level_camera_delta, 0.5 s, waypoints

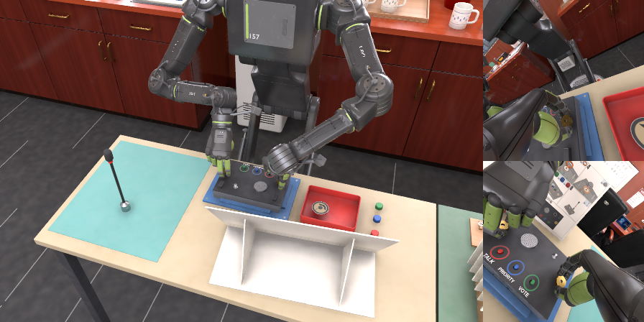R -67 925 924, 1 100 -1, -14 0 -99, 17, tips 15 31 125, 24 63 125, 6 64 126, -10 43 56, -22 42 51. L 99 927 866, -1 100 0, 3 0 -100, 16, tips 14 -30 125, 24 -62 126, 6 -61 125, -10 -43 56, -22 -42 51. Base. Camera 1789, -1 69 72, 100 2 0

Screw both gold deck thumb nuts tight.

R501500499501591501503t500497500i500503500m500503500r500500500l500500500 L500500500500590499504t500503500i500497500m500497500r500500500l500500500 B500500500
